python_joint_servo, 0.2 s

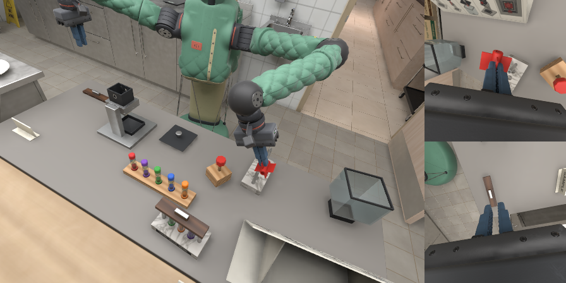R joints 143 67 -122 116 -66 97 -30, 618 -404 301, 0 0 -100, 97 -25 0, 12. L joints 110 39 -107 80 -101 100 22, 938 367 211, 13 48 -87, -22 -84 -49, 2. Torso joints 487. Base. Camera 1384 248 687, -71 -7 -70, -21 97 12
right.servo_j([2.489, 1.163, -2.135, 2.020, -1.149, 1.694, -0.531])
right.gripper.move(0.012)
left.servo_j([1.928, 0.678, -1.873, 1.400, -1.767, 1.743, 0.382])
left.gripper.move(0.002)
torso.move(0.487)
base.move(0.000, 0.000, 0.000)

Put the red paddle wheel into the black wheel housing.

right.servo_j([2.488, 1.164, -2.135, 2.021, -1.151, 1.692, -0.531])
left.servo_j([1.941, 0.642, -1.835, 1.420, -1.688, 1.777, 0.437])
left.gripper.move(0.000)
torso.move(0.488)
